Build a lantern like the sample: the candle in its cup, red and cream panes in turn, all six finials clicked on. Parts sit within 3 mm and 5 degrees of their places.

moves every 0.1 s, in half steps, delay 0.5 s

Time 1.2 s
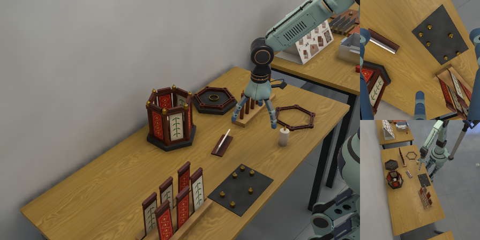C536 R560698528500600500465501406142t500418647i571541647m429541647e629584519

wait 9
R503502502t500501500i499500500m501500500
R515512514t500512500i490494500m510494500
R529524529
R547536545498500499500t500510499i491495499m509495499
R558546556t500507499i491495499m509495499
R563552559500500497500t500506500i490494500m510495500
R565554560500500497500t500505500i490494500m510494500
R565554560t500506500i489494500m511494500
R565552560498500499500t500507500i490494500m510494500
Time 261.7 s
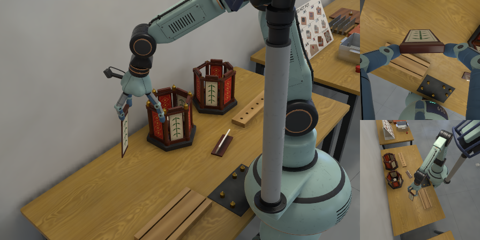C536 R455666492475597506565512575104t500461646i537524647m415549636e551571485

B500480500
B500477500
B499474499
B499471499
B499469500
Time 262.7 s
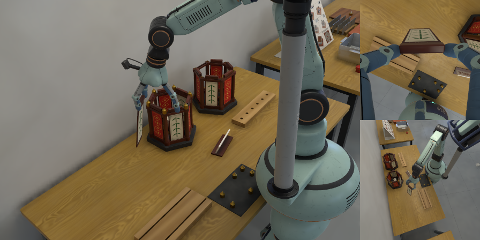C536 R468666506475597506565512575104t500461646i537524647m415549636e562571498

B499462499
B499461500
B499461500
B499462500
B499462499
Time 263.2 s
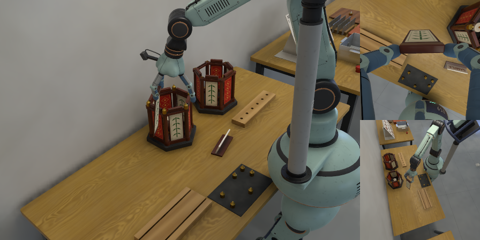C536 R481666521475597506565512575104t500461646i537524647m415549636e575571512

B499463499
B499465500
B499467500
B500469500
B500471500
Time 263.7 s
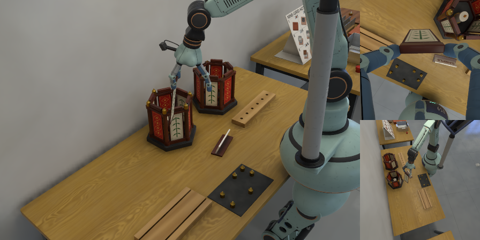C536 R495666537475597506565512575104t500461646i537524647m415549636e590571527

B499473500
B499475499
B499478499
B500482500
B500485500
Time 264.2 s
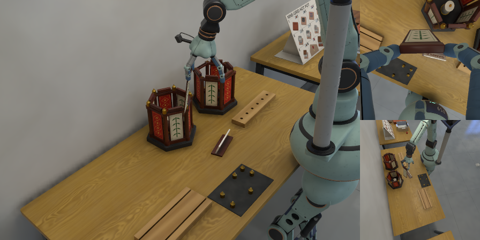C536 R508666550475597506565512575104t500461646i537524647m415549636e602571541

B500488500
B500492500
B500496500
hold
hold
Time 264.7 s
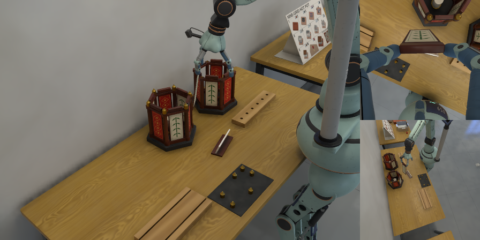C536 R516665560475597506565513575104t500461646i537524647m415549636e611571551

hold
hold
R503496527500504500500
R503492557500510500500
R502490584500514497500
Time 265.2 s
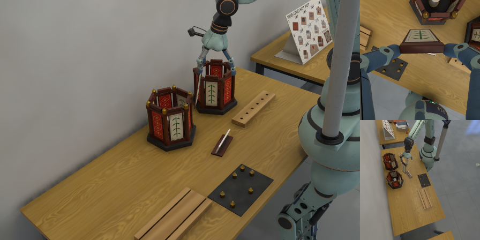C536 R518666562475597506565512575104t500461646i537524647m415549636e614571554

R504490602500516497500
R504490612500518497500
R504488612500518497500
R504490612501518496500
R504492612501520496500
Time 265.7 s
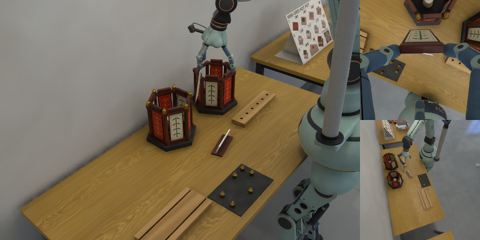C536 R518664570476597507568512572104t500461646i537524647m415549636e614571555

R504494612501520498500
R504494612501518498500
R505496614500518497500
R504498612500518497500
R504502612501518498500
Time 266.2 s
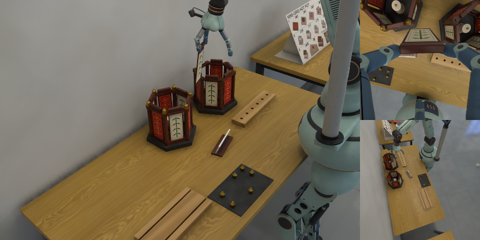C536 R520662600480598509580511559104t500461646i537524647m415549636e609573562

R504506612501518498500
R503514607500518497500
R503520597500516497500
R502526571501512498500
R501530546501508498500
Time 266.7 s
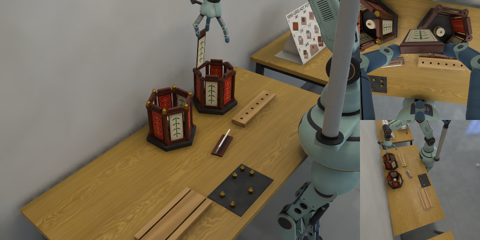C536 R521661631484598511589509544104t500461646i537524647m415549636e602579574

R500532520
R501532506
R500520500502500501500
hold
hold
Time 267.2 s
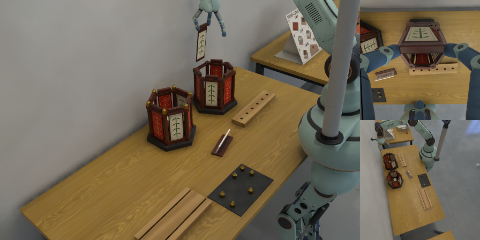C536 R522666655488599512595508531104t500461646i537524647m415549636e594590589

hold
hold
R499502502498500499500
R496504505498500496500
R494504505
R492504504498502496500
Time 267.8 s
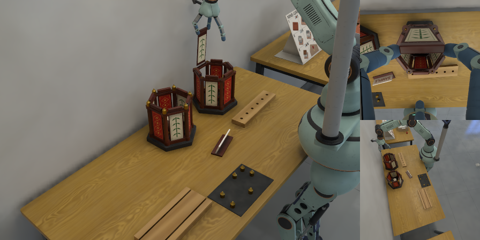C536 R522671657488599512595508531104t500461646i537524647m415549636e593592592

R495502504498502496500
R495504504498500496500
R498502503
hold
hold
hold
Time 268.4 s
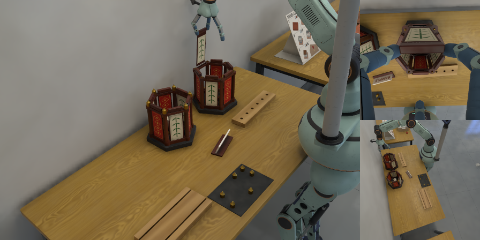C536 R521672658491599511595506530104t500461646i537524647m415549636e590595593

hold
R501500498
hold
R500500497
hold
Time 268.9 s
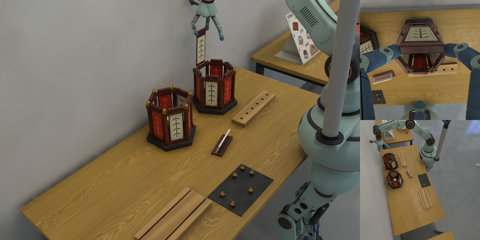C536 R521672659493599510595504530104t500461646i537524647m415549636e589597594

hold
hold
hold
hold
hold
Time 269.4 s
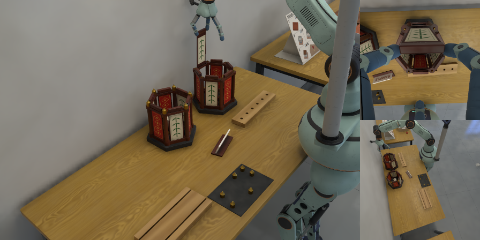C536 R521673658493599510595504530104t500461646i537524647m415549636e589597594

R502500501
hold
R500500500
hold
hold
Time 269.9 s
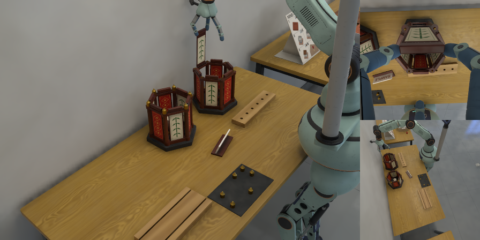C536 R521673658493599510595504530104t500461646i537524647m415549636e589597594

hold
hold
hold
hold
hold
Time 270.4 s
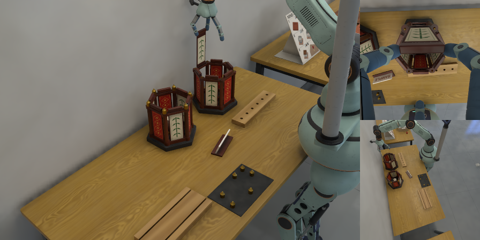C536 R521673658493599510595504530104t500461646i537524647m415549636e589597594

hold
hold
hold
R501500498
R502500497
R502498497
R504498498
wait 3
R501502498
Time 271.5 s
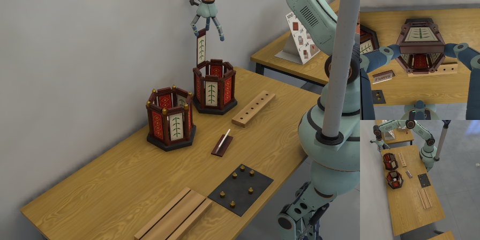C536 R521673658493599510595504530104t500461646i537524647m415549636e589596594

R501504498
R501506498
R500506500
R500508500
R500508500
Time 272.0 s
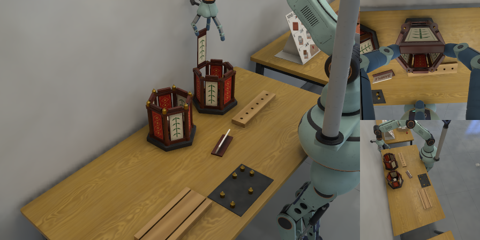C536 R522672658493599510595504530104t500461646i537524647m415549636e590596594

R500506500
hold
hold
hold
R498514503498500499500
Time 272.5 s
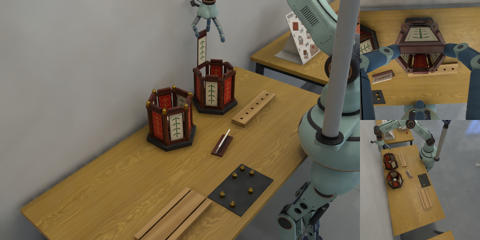C536 R522674657493599510595504530104t500461646i537524647m415549636e590596594

R494530505497500498500
R492538507495500496500
R494540505
R498548503498500499500
R502556501
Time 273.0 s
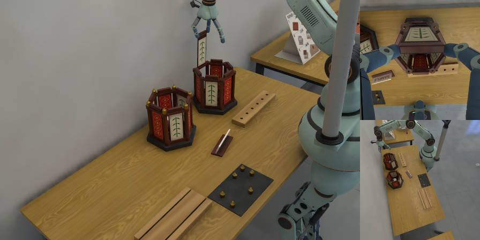C536 R522675658493599510595504530104t500461646i537524647m415549636e590596594

R502560501
R500564500
R500564500
R501564498
R502556501
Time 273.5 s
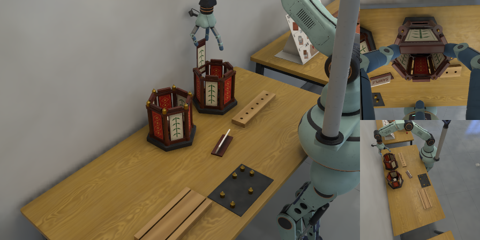C536 R520687659495600507595503530104t500461646i537524647m415549636e586602597

R502542501
R500522500
hold
R501500498
hold
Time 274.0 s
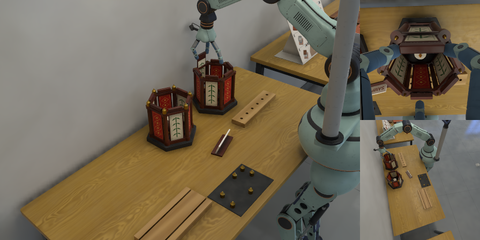C536 R521704659495600507595503530104t500461646i537524647m415549636e583607600

R500500500
R500500500501500498500
R500500500500500497500
hold
hold
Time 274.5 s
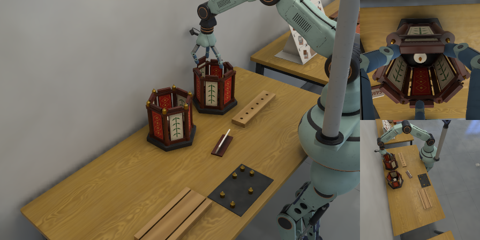C536 R521708659495600507595503530104t500461646i537524647m415549636e582609601

R500504500
R498510499
R498512499
R500508500
R502506501
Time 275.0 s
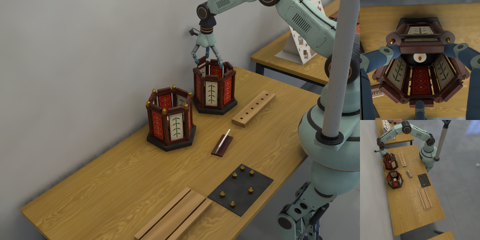C536 R521708659496600507595502530104t500461646i537524647m415549636e582610601

R500506500
R500504500
R500502500
hold
hold
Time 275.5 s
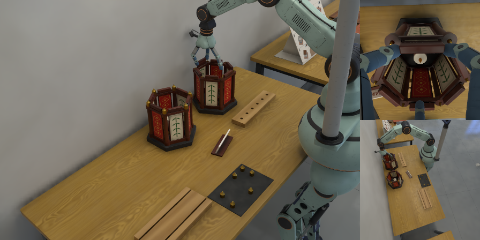C536 R521711659496600507595502530104t500461646i537524647m415549636e581611601

R500504500
R500506500
hold
R500502500
hold
hold
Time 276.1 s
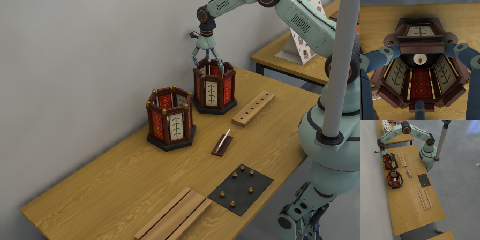C536 R521712659496600507595502530104t500461646i537524647m415549636e581611602

Rt500493500i504502500m503499503
Rt500490500i507504500
Rt500490500i508505500m504498503
Rt500496500i503501500m505497504
Rt500502500i499499500m505497504
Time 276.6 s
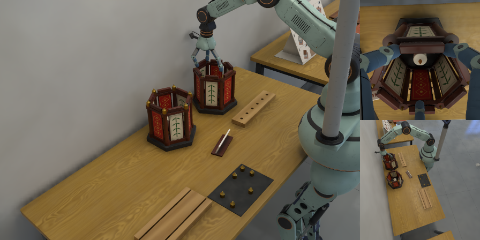C536 R521713659496600507595502530104t500461646i537524647m415549636e581612602

Rt500506500i497497500m505497504
Rt500508500i498498500m506496504
Rt500503500m507496504
hold
Rt500498500i501500500m504498502
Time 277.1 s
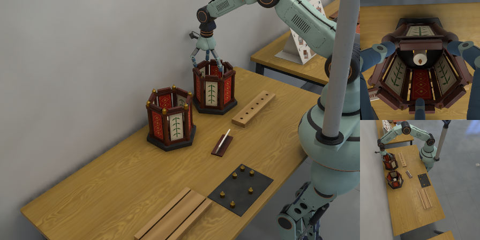C536 R521713659496600507595502530112t500452646i543527647m419547640e581612602

Rt500498500m502499501
Rt500498500
Rt500498500
R500488500
R500472500
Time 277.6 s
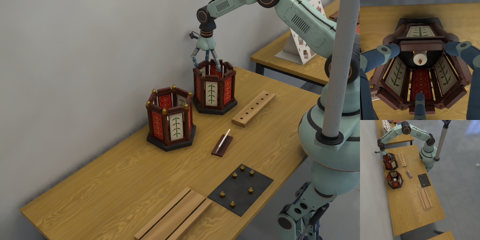C536 R521713659496600507595502530100t500458646i541525647m427542646e581612602

R501458498
R505450494498500499500
R510448483495500496500
R519452472492500494500
R521462468491500496500
R517472473492500497500
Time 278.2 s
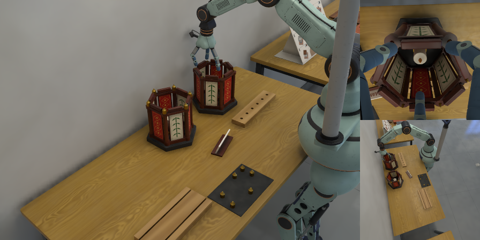C536 R521710659496600507595502530101t500455646i542525647m429541647e582610601

R510484483495500496500
hold
hold
R500500497i499499499m501499500
R503506475500494500500t500510500i490494499m511494500
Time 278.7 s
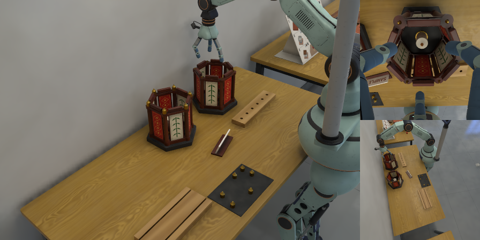C536 R524697653499600502595501530101t500455646i542525647m429541647e585603597

R504514448500488500500i490494500
R504522421500484500500t500511500i490494500m509495499
R507528403500480500500t500511500i490494500m509495499
R509530394500478500500t500511500i490494500m510494500
R507530393500476500500t500505500i491494500m511494500
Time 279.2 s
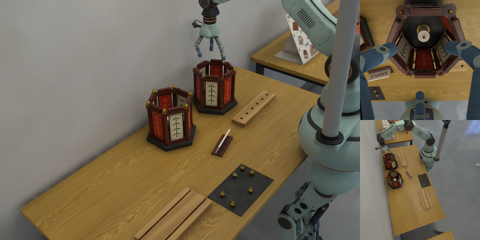C536 R526695651500600500595500530100t500455646i542525647m429541647e586601596

R507530393498476499500t500503500i496497500m511493500
R507530393498478499500i497498500m511494500
R509530394498478499500m511494500
R509532394497478500500m511494500
R506530395499478502500m510494500
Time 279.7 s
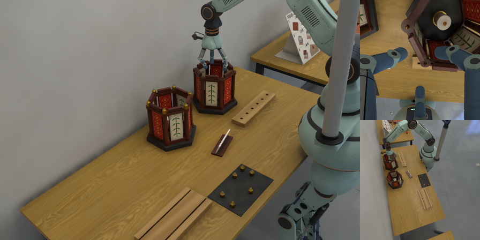C536 R527701629500600501590500545064t500473646i527516647m446531646e587593586

R507530393500478500500m510494500
R507532393498478499500m510494500
R507532396498476499500m510494500
R507530396499476502500t500502500i497499499m501499500
R509530394499478502500t500507498i492496497m504497498
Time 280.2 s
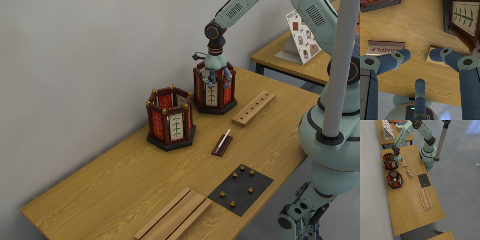C536 R529710600500600500578500563046t500476646i521512647m462522646e587588574

R509532394498478499500t500501500i498499500m502499500
R507532393498478499500t500504499i495497498m509495498
R506532395497478500500t500496501i505502501m503499501
R506532395499478502500i504502501
R507532396500478500500
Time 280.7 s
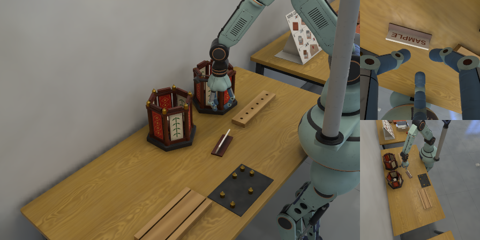C536 R530718572500600501562499578035t500476646i521512647m475514647e584587562

R507532396498478499500
R507532396497478500500
R506534395497476500500
R506534395498476499500
R507532396500478500500
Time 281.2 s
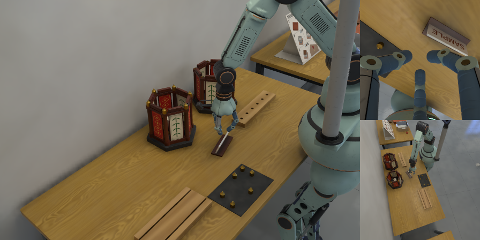C536 R532727542500600501545499590029t500477646i519511646m480512646e578590548

R509534394499478502500
R507534396497478500500
R505536399498478499500
R506536405498480499500
R504532424499484502500
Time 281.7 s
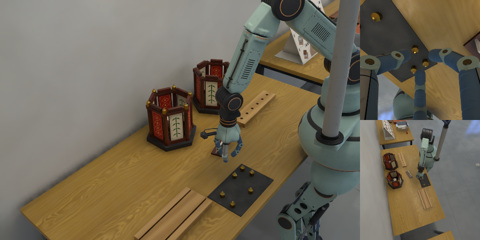C536 R534736514500600501524499597031t500476646i520511646m479512647e573598530

R504524448499490502500
R503514475497494500500
hold
R499500502
hold
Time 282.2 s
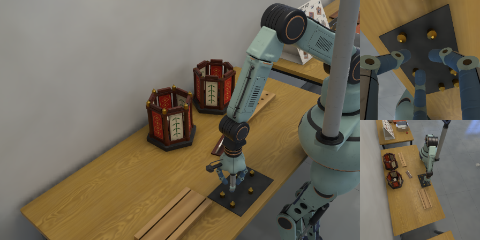C536 R535746486501600501504499600031t500476646i520511646m479512647e571608512

hold
hold
R500520500
R500542500
R498548499
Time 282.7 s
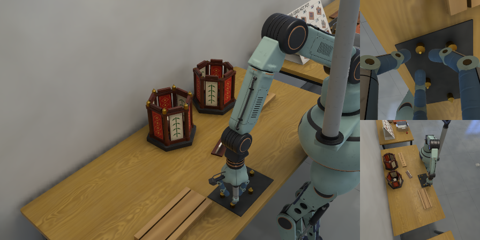C536 R536749479500600500498500600031t500476646i520511646m479512647e571612507

R498540499
R500522500
hold
R500500500
hold
